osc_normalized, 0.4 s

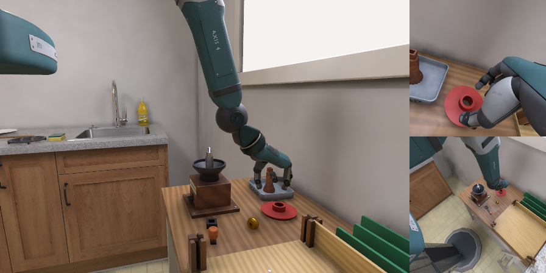R 662 -54 931, 12 24 -96, 88 -47 -1, 33, tips 15 14 124, 16 80 125, 6 44 74. Base. Camera 271 -562 1189, 35 92 -19, 93 -36 -1

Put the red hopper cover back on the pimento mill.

[0.022, -0.009, -0.037, 0.000, 0.000, 0.000, 0.32, 0.000, 0.000, 0.000, 0.000, 0.000, 0.000, 0.000, 0.000, 0.000, 0.000, 0.000, 0.000]
